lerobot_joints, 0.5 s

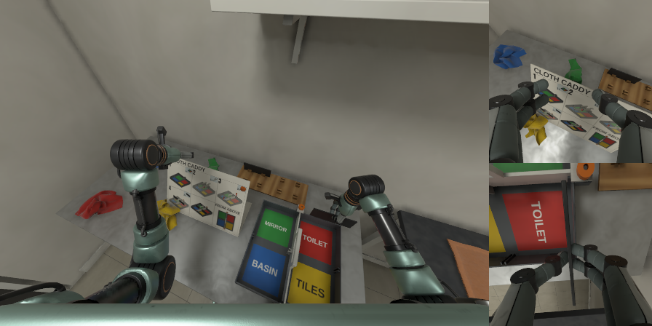R joints 0 33 105 32 -101 30, 417 -390 952, 4 -1 -100, 93 -37 4, 0, tips 0 -9 145, 12 7 146, -12 8 146. L joints 16 0 132 0 -104 90, 538 231 1196, 70 0 -72, 0 -100 -1, 59, tips 0 39 146, 12 -38 147, -12 -38 147. Torso joints 861. Base. Head 0 49. Camera 122 -10 1621, 66 0 -75, 0 -100 -1
{"right_j1.pos": 0.1, "right_j2.pos": 32.7, "right_j3.pos": 105.4, "right_j4.pos": 32.4, "right_j5.pos": -101.2, "right_j6.pos": 30.1, "right_grip.pos": 0, "right_thumb_x.pos": 0.0, "right_thumb_y.pos": -9.4, "right_thumb_z.pos": 145.1, "right_index_x.pos": 11.5, "right_index_y.pos": 7.3, "right_index_z.pos": 146.2, "right_middle_x.pos": -11.5, "right_middle_y.pos": 7.9, "right_middle_z.pos": 146.1, "left_j1.pos": 16.0, "left_j2.pos": 0.4, "left_j3.pos": 131.8, "left_j4.pos": 0.3, "left_j5.pos": -103.9, "left_j6.pos": 90.2, "left_grip.pos": 47, "left_thumb_x.pos": 0.0, "left_thumb_y.pos": 38.7, "left_thumb_z.pos": 145.8, "left_index_x.pos": 11.5, "left_index_y.pos": -37.9, "left_index_z.pos": 146.7, "left_middle_x.pos": -11.5, "left_middle_y.pos": -37.9, "left_middle_z.pos": 146.7, "t1.pos": 861.0, "forward.pos": 0.0, "left.pos": 0.0, "turn_left.pos": 0.0, "pan.pos": 0.0, "tilt.pos": 48.6}

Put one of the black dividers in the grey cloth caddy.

{"right_j1.pos": -1.6, "right_j2.pos": 34.1, "right_j3.pos": 107.6, "right_j4.pos": 33.7, "right_j5.pos": -100.7, "right_j6.pos": 31.7, "right_grip.pos": 0, "right_thumb_x.pos": 0.0, "right_thumb_y.pos": 3.1, "right_thumb_z.pos": 139.3, "right_index_x.pos": 11.5, "right_index_y.pos": -1.7, "right_index_z.pos": 142.3, "right_middle_x.pos": -11.5, "right_middle_y.pos": -0.6, "right_middle_z.pos": 142.2, "left_j1.pos": 15.2, "left_j2.pos": 0.8, "left_j3.pos": 134.0, "left_j4.pos": 0.8, "left_j5.pos": -104.8, "left_j6.pos": 90.5, "left_grip.pos": 48, "left_thumb_x.pos": 0.0, "left_thumb_y.pos": 38.2, "left_thumb_z.pos": 145.8, "left_index_x.pos": 11.5, "left_index_y.pos": -38.2, "left_index_z.pos": 146.7, "left_middle_x.pos": -11.5, "left_middle_y.pos": -38.2, "left_middle_z.pos": 146.7, "t1.pos": 861.0, "forward.pos": -39.6, "left.pos": 6.0, "turn_left.pos": 0.0, "pan.pos": 0.0, "tilt.pos": 48.6}
